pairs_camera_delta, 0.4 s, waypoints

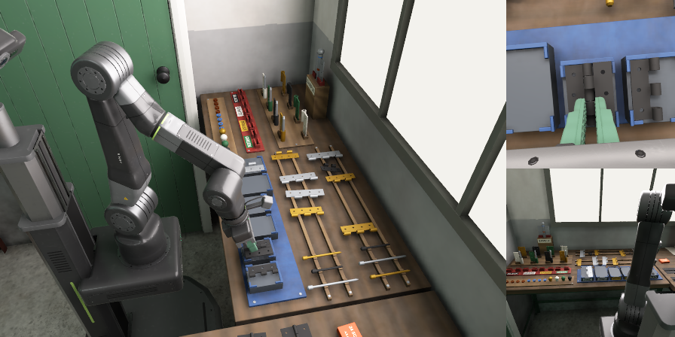R -3 207 1042, 31 69 65, 18 63 -76, 10. Base. Camera 881, -2 -77 -64

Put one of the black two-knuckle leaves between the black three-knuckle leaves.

position x=+1 y=+1 z=+1 rotation rx=+0.0 ry=-0.1 rz=+0.2 grip=-10 | base forward=+0 left=+0 turn_left=+0.0
